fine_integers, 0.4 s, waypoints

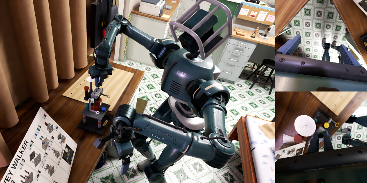R 463 -148 278, 4 -16 -99, -98 -21 -1, 14. L 496 310 292, 0 0 -100, 0 -100 0, 110. Base. Camera 672 685 930, -37 -69 -62, -92 37 15
46295,-14818,27842,23589,-19129,2075,1386,49561,30955,29154,31410,16,-5,11000,0,0,0

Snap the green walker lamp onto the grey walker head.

46218,-14712,26912,23631,-18976,2001,35,49564,30960,29158,31410,18,-5,11000,-1,11,1
